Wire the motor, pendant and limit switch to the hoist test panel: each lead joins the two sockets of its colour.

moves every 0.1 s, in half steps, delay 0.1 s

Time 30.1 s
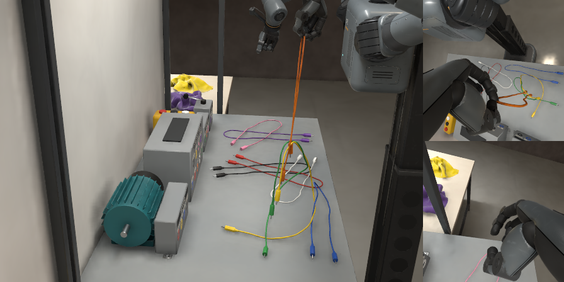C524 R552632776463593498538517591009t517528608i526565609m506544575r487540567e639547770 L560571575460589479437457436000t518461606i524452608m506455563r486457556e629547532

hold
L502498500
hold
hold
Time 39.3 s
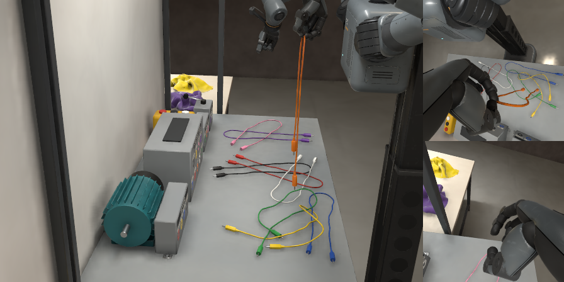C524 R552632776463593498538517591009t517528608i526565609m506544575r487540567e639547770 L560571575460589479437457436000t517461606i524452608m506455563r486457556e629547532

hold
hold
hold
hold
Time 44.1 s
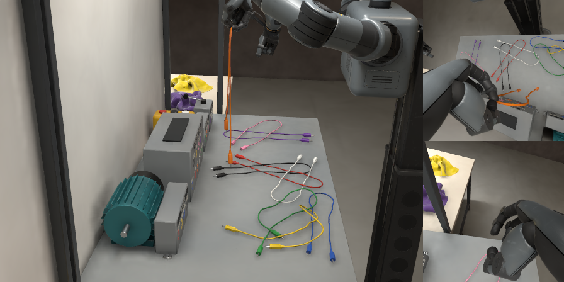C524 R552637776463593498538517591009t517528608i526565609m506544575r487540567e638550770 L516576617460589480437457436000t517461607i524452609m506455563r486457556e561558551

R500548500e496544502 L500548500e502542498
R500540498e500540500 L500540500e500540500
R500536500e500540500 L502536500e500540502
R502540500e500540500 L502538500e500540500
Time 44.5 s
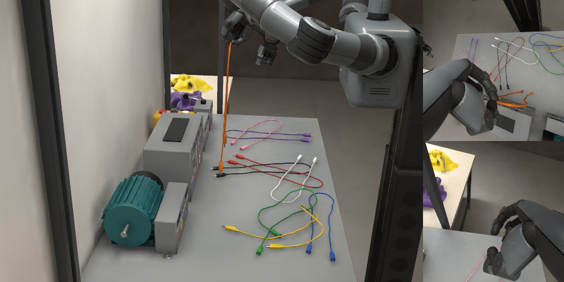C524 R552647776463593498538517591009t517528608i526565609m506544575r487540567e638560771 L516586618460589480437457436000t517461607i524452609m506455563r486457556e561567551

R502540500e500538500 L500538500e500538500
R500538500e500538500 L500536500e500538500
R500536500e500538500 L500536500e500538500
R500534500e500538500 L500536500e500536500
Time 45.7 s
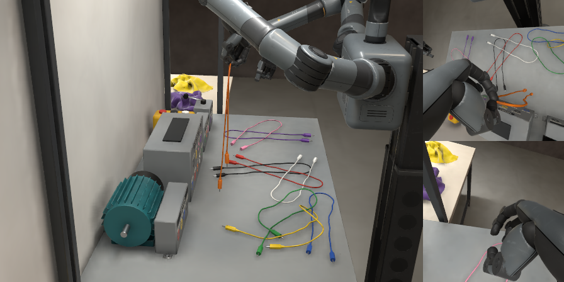C524 R552662776463593498538517591009t517528608i526565609m506544575r487540567e638577770 L516601618460589480437457436000t517461607i524452609m506455563r486457556e561584552

hold
hold
hold
L500500498
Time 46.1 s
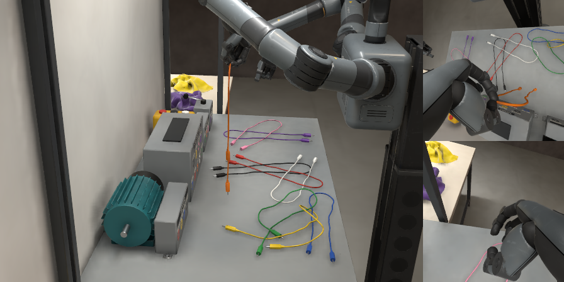C524 R552662776463593498538517591009t517528608i526565609m506544575r487540567e638577770 L516601618460589480437457436000t517461607i524452609m506455563r486457556e561584552

L497500490
L494500482500498500500
L492502479
L492506479500498500500
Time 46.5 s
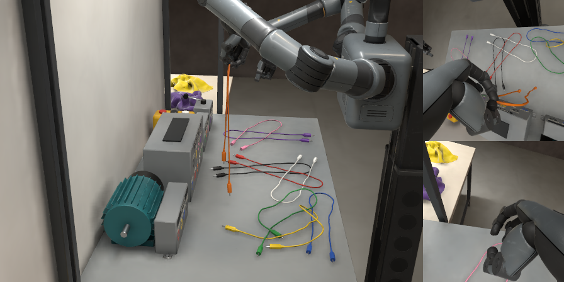C524 R552662776463593498538517591009t517528608i526565609m506544575r487540567e638577770 L515601615460589479437457435000t517461607i524452609m506455563r486457556e561584551

L495510484500498500500
L497516494500498500500
L500522504500498500500
L503528512500498500500
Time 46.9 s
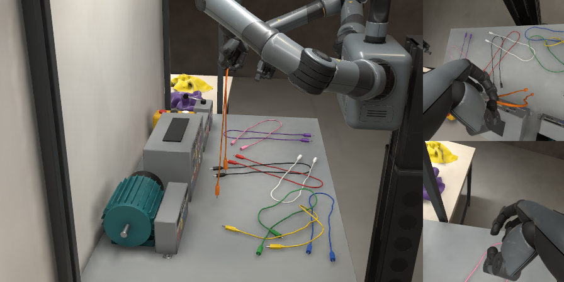C524 R552662776463593498538517591009t517528608i526565609m506544575r487540567e638577770 L514604613460589479438457434000t517461607i524452609m506455563r486457556e563586549

L508532519500498498500
L511538527502496498500
L514546537
L516550547
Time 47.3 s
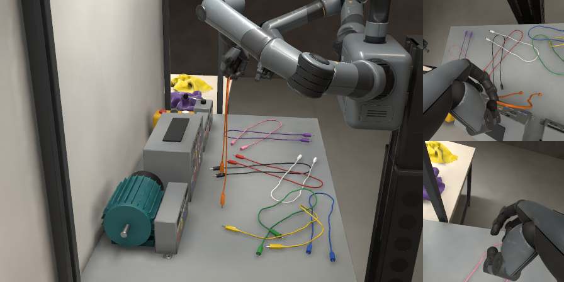C524 R552662776463593498538517591009t517528608i526565609m506544575r487540567e638577770 L516613619462590478439458432000t517461607i524452609m506455563r486457556e562589549

L522556562500498500500
L527562576500498498500
L536568585502500496500t502490495i499511491
L544570584504500496500t502487494i499513490
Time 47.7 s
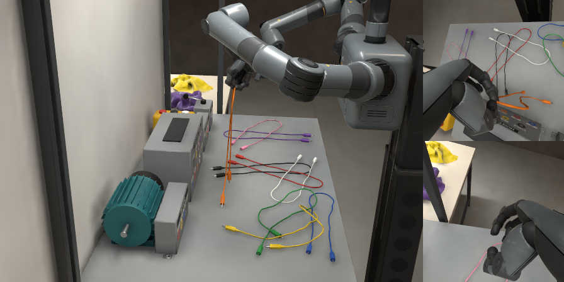C524 R552662776463593498538517591009t517528608i526565609m506544575r487540567e638577770 L521624632463590478440458432000t517461607i524452609m506455563r486457556e557592553

L549574576504500496500t503485492i499515488
L555576567504500496500t503483490i499517486
L558578559503500494500t504481489i499518484
L561582552503500492500t504479487i499520482
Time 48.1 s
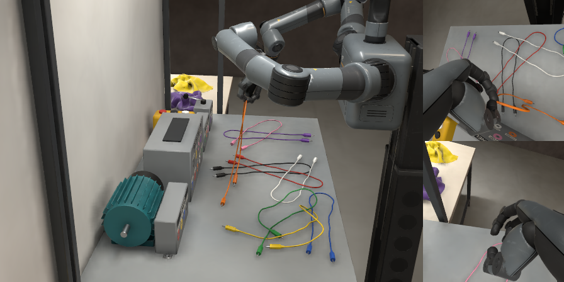C524 R552662776463593498538517591009t517528608i526565609m506544575r487540567e638577770 L532641648466592479438462431000t517461607i524452609m506455563r486457556e551598561

L566584544505500489500
L570584536505500489500
L573586525505500489500
L578590519505500487500
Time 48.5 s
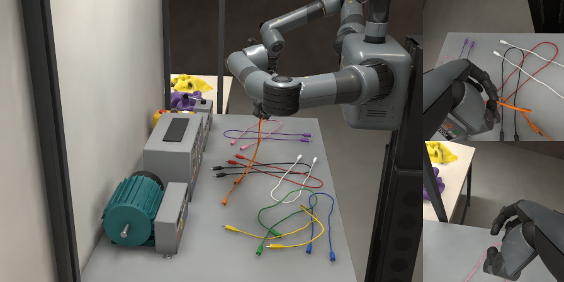C524 R552662776463593498538517591009t517528608i526565609m506544575r487540567e638577770 L547659658473594481436468430000t517460607i524452609m506455563r486457556e548607566

L583590510507500485500
L587590508507500487500
L589588508505500487500
L589586508503500490500
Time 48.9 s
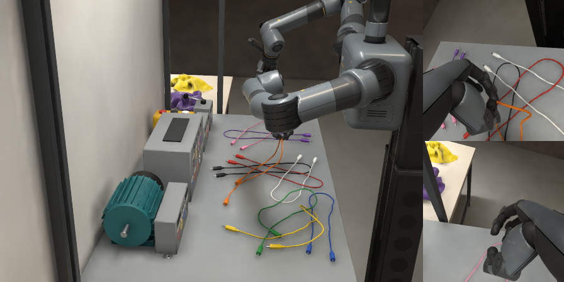C524 R552662776463593498538517591009t517528608i526565609m506544575r487540567e638577770 L568682661484597485433478429000t517460607i524452609m506455563r486457556e549622567

L585580508503500490500e507548513
L579574509505500491500
L569564510503500494500
L565556508503500494500
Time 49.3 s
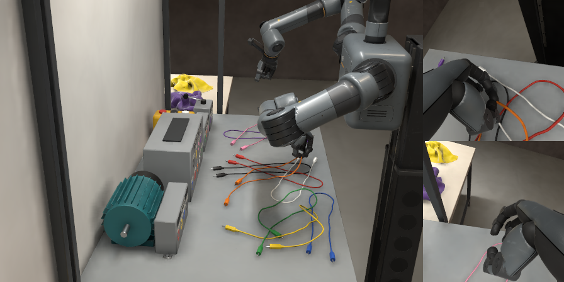C524 R552662776463593498538517591009t517528608i526565609m506544575r487540567e638577770 L583697662489599487432483429000t517460607i524452609m506455563r486457556e551630570

L557548509503500494500
L549540507502500496500
L541532508t504484491i499517486
L535526507t503488494i499513490m500499499r500499499
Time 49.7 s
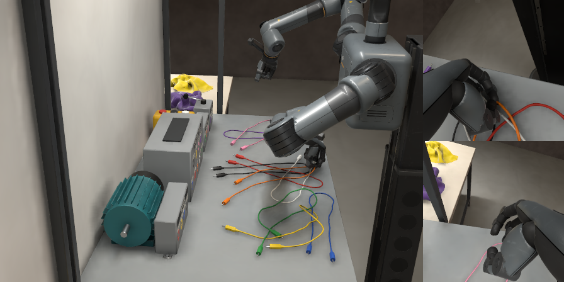C524 R552662776463593498538517591009t517528608i526565609m506544575r487540567e638577770 L595707664493599488432486428000t517460606i524452609m506455563r486457556e553638574

L527520506t502491496i499510492
L518512504r500500499
L510506503m500500501r500501500
hold
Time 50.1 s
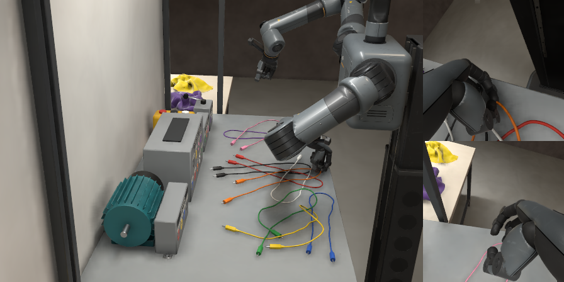C524 R552662776463593498538517591009t517528608i526565609m506544575r487540567e638577770 L601711666493599488432486428000t517460607i524452609m506454562r486456556e554642577

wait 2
Lt502493496i499508493m500501501r500500501
Lt501500499i500499497m500501505r500501505
Lt501509501i501488500m500501507r500502509
Lt501512502i502484501m500502509r500501507
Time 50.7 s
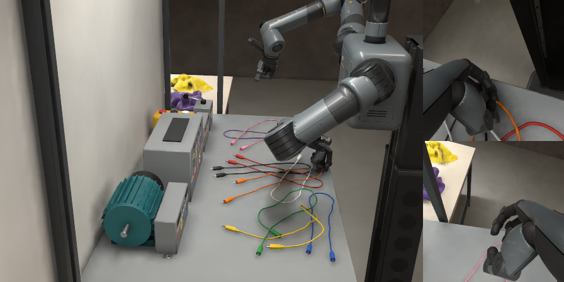C524 R552662776463593498538517591009t517528608i526565609m506544575r487540567e638577770 L601711666493599488432487428000t516460606i524450608m506456566r487458558e554643577

Lt501513502i501485501m500501508r500500506
Lt500507501i501492501m500500505r500501503
Lt500502500i500498500
Lr500501501
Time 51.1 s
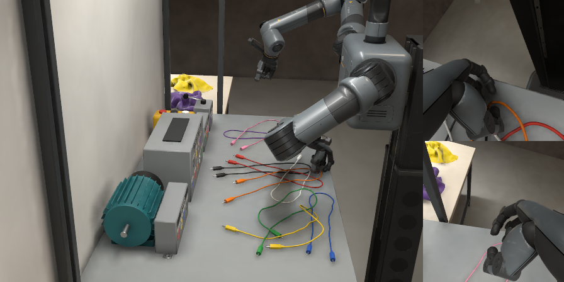C524 R552662776463593498538517591009t517528608i526565609m506544575r487540567e638577770 L601711666493599488432487428011t517473608i526435609m506456575r487460566e554643577

hold
L498500498
hold
L496498498
L496494498
L498492498
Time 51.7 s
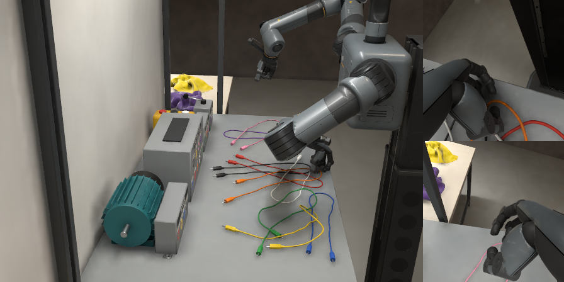C524 R552662776463593498538517591009t517528608i526565609m506544575r487540567e638577770 L600711665493599488432487428010t517472608i526435609m506456575r487460566e554643576

L502482500
L506462501
L494442499500508498500e482468504
L469428493495524494500
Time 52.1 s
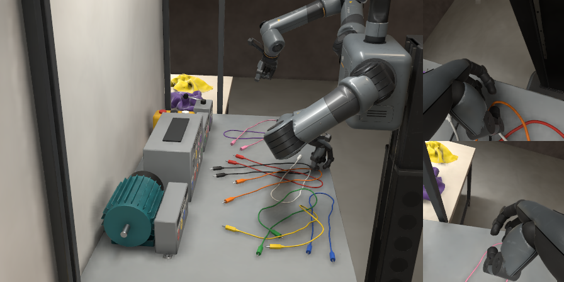C524 R552662776463593498538517591009t517528608i526565609m506544575r487540567e638577770 L600705665493599488431487429010t517472608i526435609m506456575r487460566e552638576

L443438487491540493500
L424464483491550491500
L418484480489556491500
L420494480487560493500
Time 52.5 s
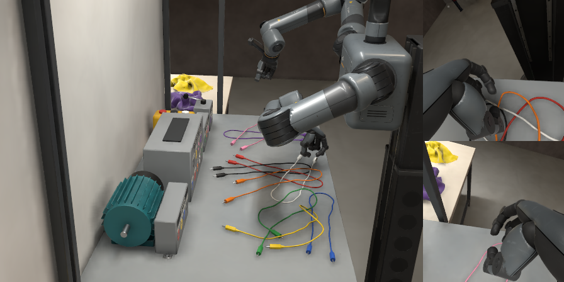C524 R552662776463593498538517591009t517528608i526565609m506544575r487540567e639577770 L587694662494599485412488454010t517472608i526435609m506456575r487460566e548631579

L424500481485562495500
L424504481485562495500
L424508481484562498500
L424510479484562502500
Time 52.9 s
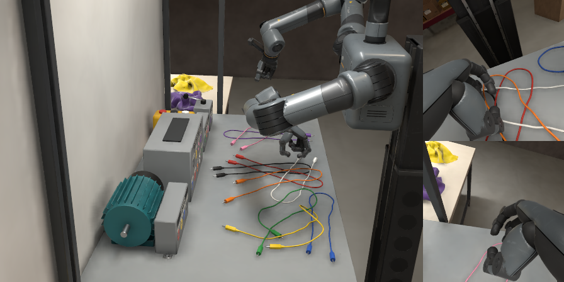C524 R552662776463593498538517591009t517528608i526565609m506544575r487540567e639577770 L572693658491597480401489494010t517472608i526435609m506456575r487460566e545628586

L422512477484562504500
L420516478484562504500
L418520478486558505500
L418522478488552505500
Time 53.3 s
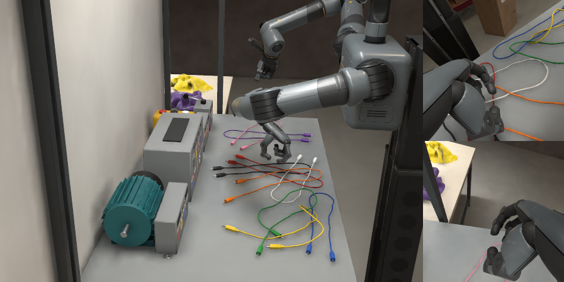C524 R552662776463593498538517591009t517528608i526565609m506544575r487540567e638577770 L553696653478595476411491545010t517472608i526435609m506456575r487460566e543622600

L430522481490538505500
L448518485
L467512491498506502500
L485506495500502502500
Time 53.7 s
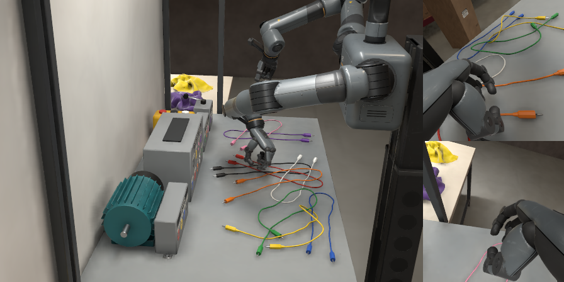C524 R552662776463593498538517591009t517528608i526565609m506544575r487540567e638577770 L540700650471593477423492563010t517472608i526435609m506456575r487460566e543620602

hold
hold
L483514492500498502500
L468528485500494502500
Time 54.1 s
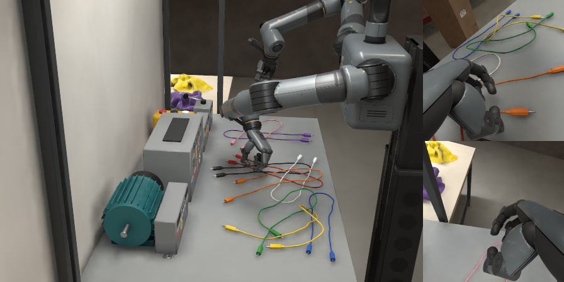C524 R552662776463593498538517591009t517528608i526565609m506544575r487540567e638577770 L538701649470593477424491564010t517472608i526435609m506456575r487460566e543620602

L468538485500492500500
L475540488500494500500
L485536493
L496526498
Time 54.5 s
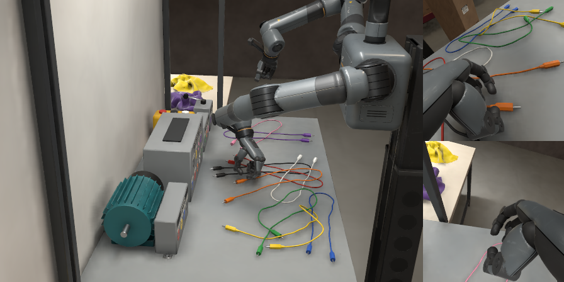C524 R552662776463593498538517591009t517528608i526565609m506544575r487540567e638577770 L531709646471593475420491560010t517472608i526435609m506456575r487460566e544624603

L500518500
L500512500
L500506500
hold
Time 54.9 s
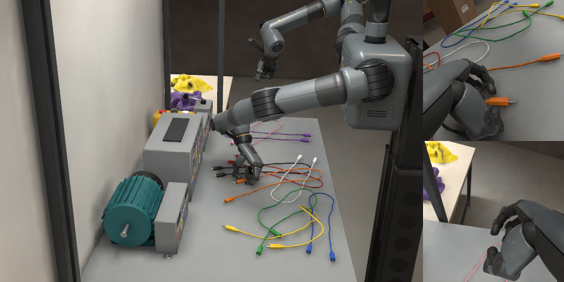C524 R552662776463593498538517591009t517528608i526565609m506544575r487540567e638577770 L531712646471592475421491560010t518472607i526435609m506456575r487460566e544626604

hold
Lt500496500i500504500
hold
Li500504500
Li499504501
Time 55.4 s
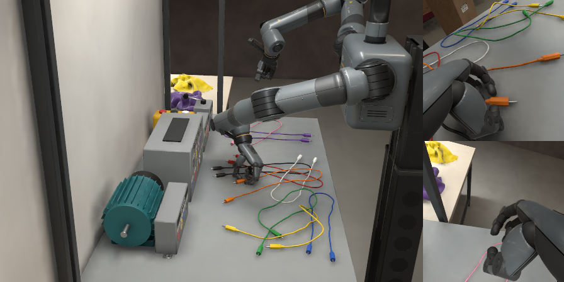C524 R552662776463593498538517591009t517528608i526565609m506544575r487540567e638577770 L531712646471592475421491560006t518470607i525439608m506456575r487460566e544626604

Lt499498501i499504501
hold
Lt499497500i499505500
Lt500497499i500504498
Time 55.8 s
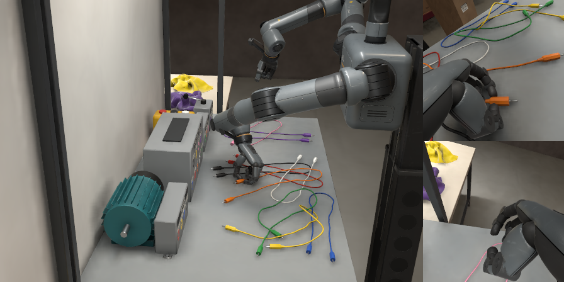C524 R552662776463593498538517591009t517528608i526565609m506544575r487540567e638577770 L531712646471592476421491560003t518468607i525442609m506456575r487460566e544626604

Lt501488494i499512492m500500497r500500498
Lt503480489i499518486r500500497
Lt503476487i498521485m500500497
Lm500500497r500500497
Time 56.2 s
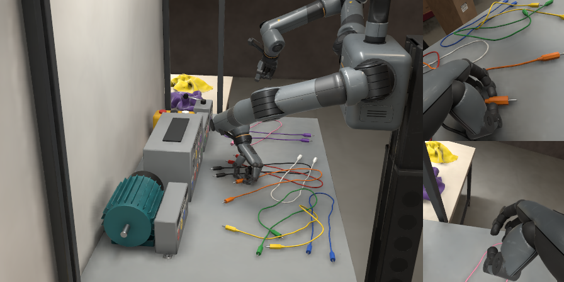C524 R552662776463593498538517591009t517528608i526565609m506544575r487540567e639577770 L531712646471592476421491560000t517466606i525445607m506456572r487460564e544626604

Lm500500497r500500497
Lm500500497
Lm500500497r500500497
hold
L502494500i498520486m500500497r500500497
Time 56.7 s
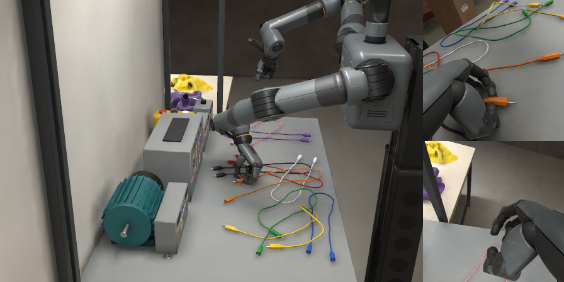C524 R552662776463593498538517591009t517528608i526565609m506544575r487540567e638577770 L531712646471592476421491560000t515465605i525445607m506456569r487460561e544626604

L502476500
L500456500502508502500t507479489i499520487m500500497r500499498
L500442500508524503500t507482492i499517490m500500497r500499498
L494442503515540505500t506487495i499513493r500499498
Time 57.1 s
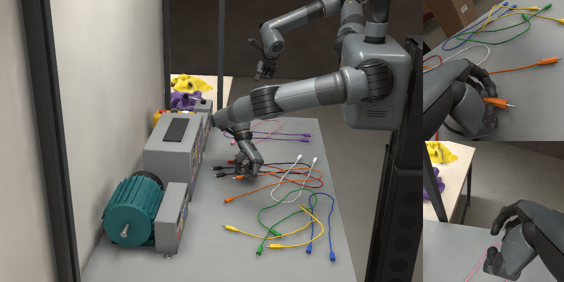C524 R552662776463593498538517591009t517528608i526565609m506544575r487540567e639577770 L531706646469593479424489564000t513465606i525445608m506456565r487459558e543620600

L486450503519552506500t506488495i499511493m500499498r500499498
L472466505520556504500t506485493i499514491r500499499
L454484504520554502500t507482491i499516489r500498500
L444500505514540501500t507480489i499518487
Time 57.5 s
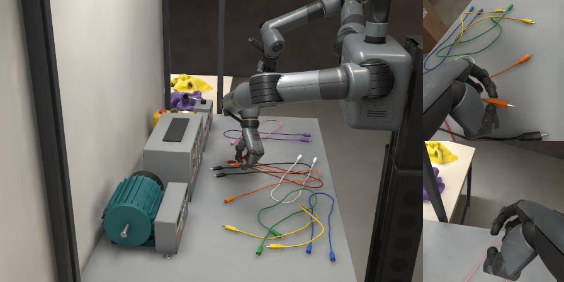C524 R552662776463593498538517591009t517528608i526565609m506544575r487540567e639577770 L528697648462593502449477583000t514466607i525445609m506455563r487458556e541611594

L448506505506518499500t506484492i499515490r500499500
L464506503t505489495i499511494
L484504504
hold
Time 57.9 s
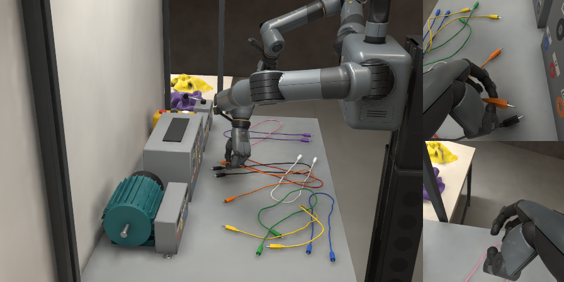C524 R552662776463593498538517591009t517528608i526565609m506544575r487540567e639577770 L517697649464592515465472589000t513465607i525445609m506455563r486457556e541609591

hold
hold
L486504499500488500500
L470510503500478498500
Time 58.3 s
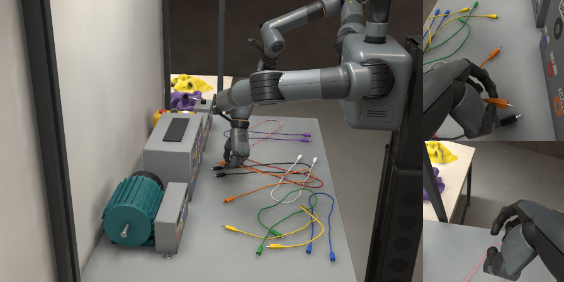C524 R552662776463593498538517591009t517528608i526565609m506544575r487540567e639577770 L517697649464592515465472589000t514466607i525445609m506455563r486457556e541610591

L462514504500478498500
L462516504500486498500t505486493i499513491m500500501
L468516503500494500500t505486494i499513492
L478514500t504489495i499511493
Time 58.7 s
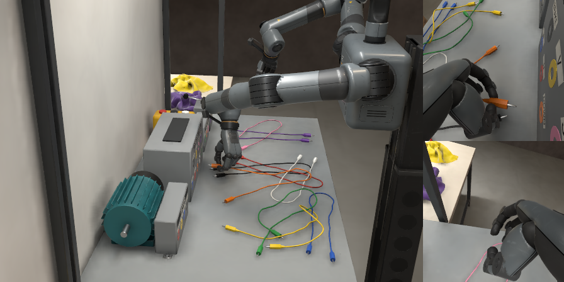C524 R552662776463593498538517591009t517528608i526565609m506544575r487540567e639577770 L508701650464593509452473583000t514466607i525445609m506455563r486457556e542614596

L490508499
hold
L500500500
hold
